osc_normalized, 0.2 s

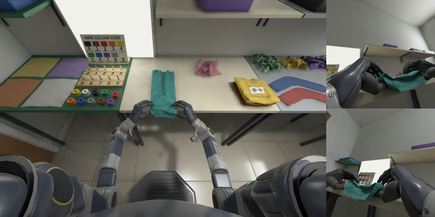R 505 -60 788, 51 82 -27, 47 0 88, 18, tips 15 30 124, 21 64 125, 4 62 126, -13 62 122, -28 64 109. L 507 64 788, 51 -82 -27, -47 0 -88, 20, tips 15 -29 124, 21 -64 125, 4 -64 125, -12 -62 122, -28 -64 109. Base. Head 0 55. Camera 105 0 1355, 57 0 -82, 0 -100 0

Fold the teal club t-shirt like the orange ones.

[-0.010, 0.001, -0.020, 0.000, 0.000, 0.000, 0.80, 0.000, 0.016, 0.000, 0.000, -0.018, 0.000, 0.000, -0.018, 0.000, 0.000, -0.028, 0.000, 0.001, -0.028, 0.000, -0.010, -0.001, -0.019, 0.000, 0.000, 0.000, 0.75, 0.001, -0.020, 0.000, 0.000, 0.018, 0.000, 0.000, 0.019, 0.000, 0.000, 0.028, 0.000, 0.001, 0.028, 0.000, 0.000, 0.000, 0.000, 0.000, 0.000]
